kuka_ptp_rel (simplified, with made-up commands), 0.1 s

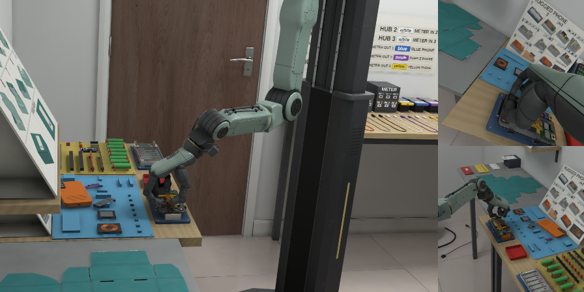R joints -19 -2 96 -22 -63 49, 555 111 39, 4 11 -99, 92 -39 0, 8, tips 23 37 129, 25 75 131, 8 54 76, -13 52 68. Torso joints 779. Camera 1319 1510 705, -53 -80 -29, -85 53 9

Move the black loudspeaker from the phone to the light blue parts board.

PTP_REL {A1 0.73, A2 1.50, A3 -1.39, A4 0.43, A5 0.14, A6 -0.82}
GRIP(0.0)
